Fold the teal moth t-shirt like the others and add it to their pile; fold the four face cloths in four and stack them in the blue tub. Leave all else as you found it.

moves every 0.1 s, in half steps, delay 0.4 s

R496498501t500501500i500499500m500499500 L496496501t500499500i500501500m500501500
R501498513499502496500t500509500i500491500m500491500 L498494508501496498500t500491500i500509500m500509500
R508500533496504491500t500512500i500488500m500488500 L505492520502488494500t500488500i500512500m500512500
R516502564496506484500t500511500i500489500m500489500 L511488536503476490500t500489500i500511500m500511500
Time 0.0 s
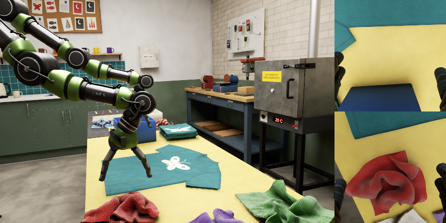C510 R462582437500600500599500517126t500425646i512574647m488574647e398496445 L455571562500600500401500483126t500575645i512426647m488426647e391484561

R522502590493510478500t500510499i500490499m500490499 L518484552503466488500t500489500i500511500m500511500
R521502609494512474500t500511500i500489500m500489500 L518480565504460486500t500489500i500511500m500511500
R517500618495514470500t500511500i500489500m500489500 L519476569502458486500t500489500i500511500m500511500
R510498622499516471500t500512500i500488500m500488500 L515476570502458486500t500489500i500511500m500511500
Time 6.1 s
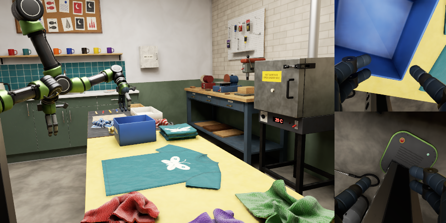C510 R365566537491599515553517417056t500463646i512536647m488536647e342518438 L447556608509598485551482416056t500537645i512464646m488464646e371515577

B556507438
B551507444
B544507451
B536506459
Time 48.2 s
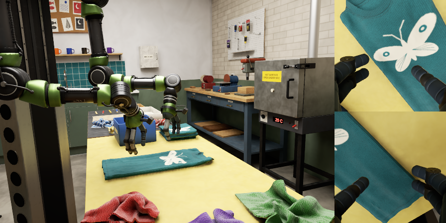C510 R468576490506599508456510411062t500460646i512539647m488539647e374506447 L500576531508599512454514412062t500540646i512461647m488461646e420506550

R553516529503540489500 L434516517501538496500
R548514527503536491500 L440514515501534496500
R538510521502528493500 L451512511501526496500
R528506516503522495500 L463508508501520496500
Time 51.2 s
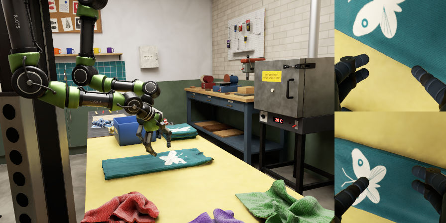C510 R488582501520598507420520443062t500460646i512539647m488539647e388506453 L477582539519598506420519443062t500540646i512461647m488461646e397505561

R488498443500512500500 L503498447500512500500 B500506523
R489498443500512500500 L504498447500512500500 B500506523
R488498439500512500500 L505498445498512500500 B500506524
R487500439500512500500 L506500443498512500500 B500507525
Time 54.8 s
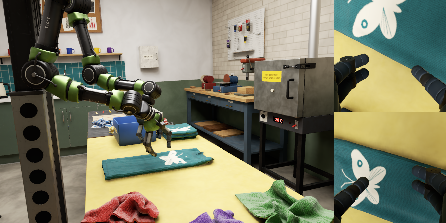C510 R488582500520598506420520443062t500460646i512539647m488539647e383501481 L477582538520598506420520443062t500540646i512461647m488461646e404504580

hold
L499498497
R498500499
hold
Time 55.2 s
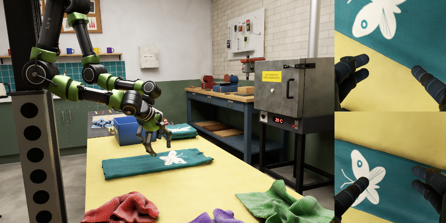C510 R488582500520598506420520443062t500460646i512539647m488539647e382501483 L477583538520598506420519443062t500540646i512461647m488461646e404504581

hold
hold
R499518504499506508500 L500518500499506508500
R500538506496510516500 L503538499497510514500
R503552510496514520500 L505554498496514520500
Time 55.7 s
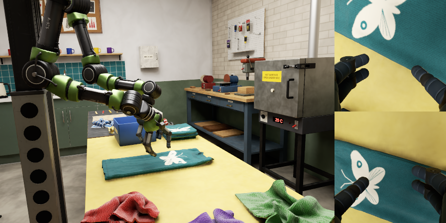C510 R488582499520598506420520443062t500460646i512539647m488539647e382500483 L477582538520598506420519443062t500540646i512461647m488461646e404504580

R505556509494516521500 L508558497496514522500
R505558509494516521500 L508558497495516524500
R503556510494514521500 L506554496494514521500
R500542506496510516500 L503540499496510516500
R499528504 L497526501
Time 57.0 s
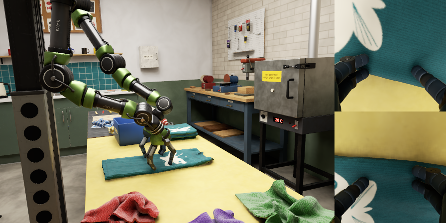C510 R489600502500600500411500454062t500460646i512539647m488539647e397505481 L478600537500600500411500454062t500540646i512461647m488461646e430492571

Ri500499500
Rm500499500 Li500499500
Li500498500
Lm500499501
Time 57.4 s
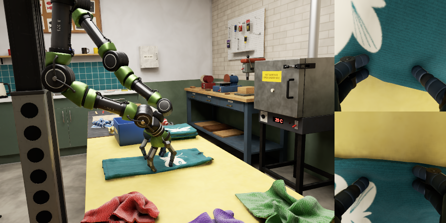C510 R489602502500600500411500454063t500460646i512540647m488540647e398505482 L478602537500600500411500454062t500540645i512462646m488462646e435488569

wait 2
Ri500499500
Rm500499500 L496504500
R497504501 Lm500498501
L496506500i500498501
R497506501
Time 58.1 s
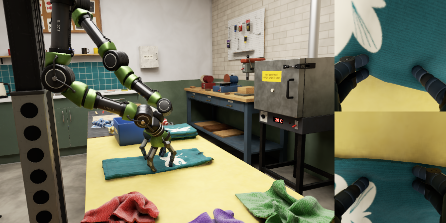C510 R489602502500600500411500454062t500460646i512539646m488539646e398505482 L478602537500600500411500454062t500540645i512462646m488462647e435488569

Li500498501
hold
Lm500498500
hold
Rm500499501 Li500497500
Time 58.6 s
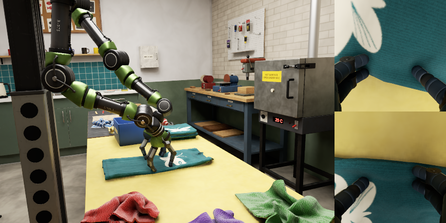C510 R489602502500600500411500454062t500460646i512539646m488539646e399505482 L478602536500600501411501454062t500540645i512461647m488461647e436487568

Rt500499500i500498501
Rt500505500i500495500m500495500 Lt500495500i500504500m500504500
Lm500505500
Ri500495500 Li500505500
Rt500505500i500495500m500495500 L495504502t500495500i500505500m500505500
Rt500505500i500495500m500495500 Lt500495500i500505500
Rt500505500i500495500 Lt500495500m500505500
Rt500505500i500495500m500495500 Lt500495500i500504500
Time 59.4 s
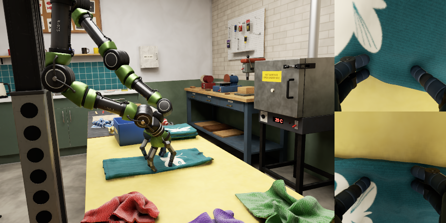C510 R489602502500600500411500454057t500463646i512537646m488537646e399505482 L479602536500600500411500454058t500538645i512463646m488463646e436487568

Rt500505500i500495500 Lt500495500i500504500
Rt500505500m500496500 Lt500495500i500504500m500504500
Rt500505500i500495500m500496500 Lt500495500i500504500
Rt500505500m500496500 Lt500495500i500504500m500504500
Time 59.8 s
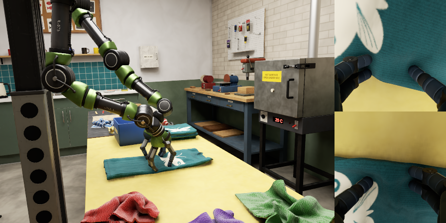C510 R489602502500600500411500454050t500466646i512534646m488534646e399505482 L479602536500600500411500454052t500535645i512466646m488466646e436487568

Rt500505500i500495500m500496500 Lt500495500i500504501m500504501
Rt500505500m500496500 Lt500495500i500500501m500504501
Rt500505500i500495500m500496500 Lt500495500
Rt500505500m500496501 Lt500495500i500498500m500505500
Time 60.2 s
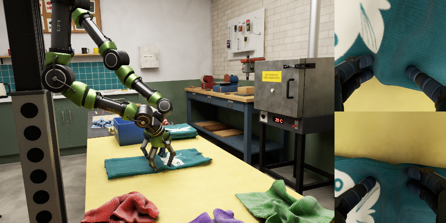C510 R489602502500600500411500454042t500471646i512530646m488530646e399505482 L479602536500600500411500454044t500530645i512469646m488469646e436487568

Rt500505500i500496501m500496501 Lt500495500
Rt500505500i500496501m500496501 Lm500505500
Rt500505500i500495500m500495500 Lt500496500m500505500
Rt500505500i500494500m500495500 Lt500496500
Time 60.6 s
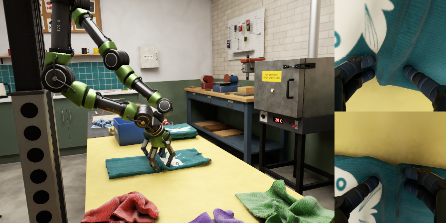C510 R489602502501600500411500454033t500476646i512526646m488526646e399505482 L479602536500600500411500454038t500526645i512471646m488471646e436487568

Rt500505500i500494500m500495500 Lt500496500m500505500
Rt500505500i500495500m500495500 Lt500496500
Rt500506500i500495500m500495500 Lt500496500m500504500
Rt500506500i500495500m500495500 Lt500496500m500504500
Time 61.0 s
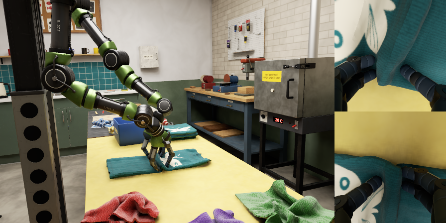C510 R489602502500600500411500454026t500480646i512523647m488523647e399505482 L479602536500600500411500454033t500522645i512470646m488474646e436487568

Rt500506500i500495500m500495500 Lt500496500m500505500
Rt500506500i500495500m500495500 Lt500496500
Rt500501500i500494500m500495500 Lt500496500m500500501
Ri500494500m500495500 Lt500496500m500499500
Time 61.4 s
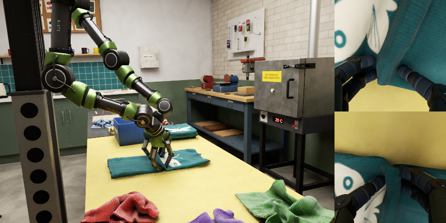C510 R489602502501600500411500454014t500486646i512517647m488517647e399505482 L479602536500600500411500454028t500518645i512470646m488476646e436487568

Rt500500499i500494499m500494499 Lt500496500
Ri500493499m500494499 Lt500496500
Ri500493499m500494499 Lt500496500
Ri500498500m500494500 Lt500496500m500499500
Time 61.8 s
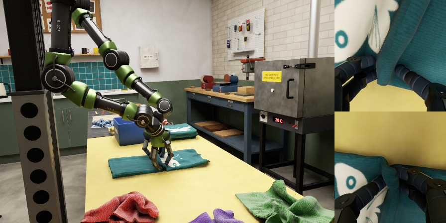C510 R489602502501600500411501454009t500487646i512513647m488514647e398505482 L479602536500600500411500454023t500514645i512470646m488477647e436487568

Lt500496501
Ri500497499m500498499 Lt500496501
Rt500512495i500490496m500491496 Lt500496501m500499501
Rt500521489i500482492m500484492 Lt500497500
Rt500527485i500478489m500479489 Lt500491496i500507499m500507499
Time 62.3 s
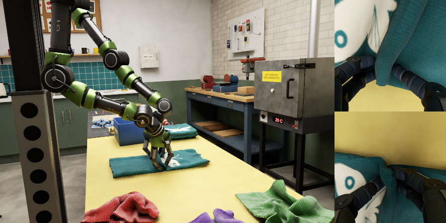C510 R489602502501600500411500454008t500486646i512510647m488511647e398505482 L478602536500600500411500454020t500509645i512470646m488476646e436487568

Rm500480490 Lt500483490i500516497m500515496
Lt500477485i500522494m500521493
hold
Lm500518494
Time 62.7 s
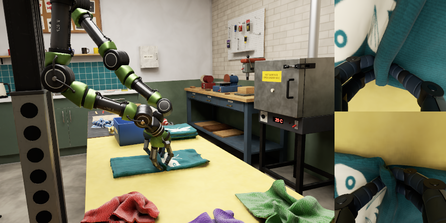C510 R489602502500600500411500454005t500488645i512509647m488510647e398505482 L478602536500600500411500454016t500506646i512470646m488475646e436487568

hold
hold
hold
hold
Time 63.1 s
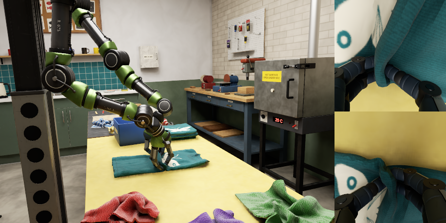C510 R489602502500600500411500454004t500489644i512509646m488509646e398505482 L479602536500600500411500454004t500499642i512477645m488480645e436487568

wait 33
R496494499 L494494500501500498500
R496480499 L491480501500500494500
R498464499 L489462500503500488500
R502448501501500498500 L489448500504500484500
R506440500503498493500 L492442499506498481500
R509440499505496487500 L498442499506496479500
R513440499506496485500 L503442497507496477500
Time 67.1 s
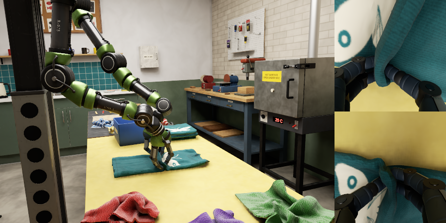C510 R489601502500600500411500454003t500489644i512509646m488509646e398505482 L479601536502600501411502454003t500499642i512477645m488480645e431491570

R515440500504496484500 L505440498509496478500t500482489
R517440500504496484500 L506442496509496478500
R517440500504496484500 L508442497509496478500
R517442500506496485500 L508444497506496479500
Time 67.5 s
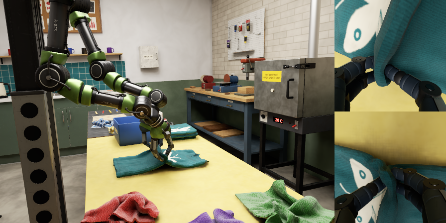C510 R491590502506600502412506453003t500489644i512509646m488509646e392504481 L478590536515599505413516453003t500499642i512477645m488480645e413501576

R520442499505496487500 L510444497506496481500i500516495
R522442500505494487500 L512444496507494481500
R524442499505492487500 L515446495507492481500
R526444500505492487500 L516446493507490481500
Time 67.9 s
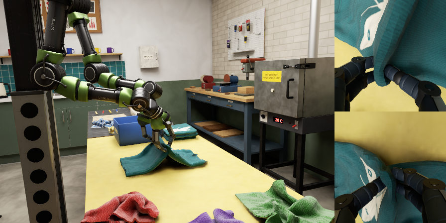C510 R494580502514599505414515451003t500489644i512509646m488509646e389502482 L480580535527596510417529452003t500498642i512477645m488480645e405503578

R526444500505492487500 L517446494507490481500
R526444500505492487500 L517446494508492484500
R526444500507492488500 L517446496508492484500
R526444500507492488500 L517446496508492484500
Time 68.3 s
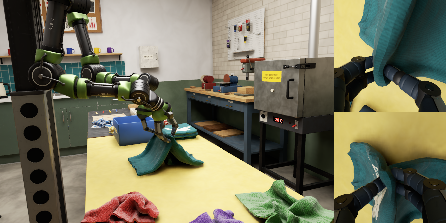C510 R498571501521597508417522449003t500489644i512509646m488509646e388502483 L483572535536592514422538451003t500498642i512477645m488479645e403504579

R526444500507492488500 L517446494507492483500
R526444500505492487500 L517446494507492483500
R526444500505492487500 L517446494507492483500
R526444500505492487500 L517446494508492484500
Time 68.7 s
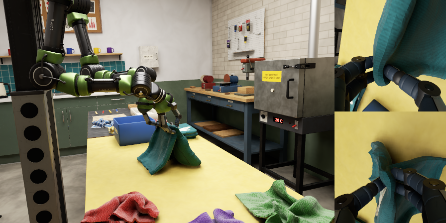C510 R503562501527595513421530446003t500488644i512508646m488509646e388502484 L486563534544588521428548449003t500498641i512477645m488479646e402504578

R526444500505492487500 L517446494509492482500m500519493
R529446498505490487500 L519446495509490482500
R530446499507490488500 L518448492507490483500
R532448500506486490500 L519450490505488487500
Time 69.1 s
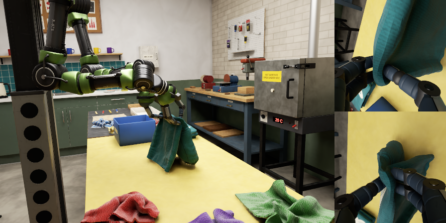C510 R508552501533593517426537443003t500488644i512508646m488508646e390503485 L490554533551582526436556448003t500497641i512477645m488479646e402504577

R533448503506484491500 L519450490504484491500
R536448501505482493500 L520450488504482495500
R538452502505480493500 L520452487503480497500
R540452503505478493500 L521452485503478497500
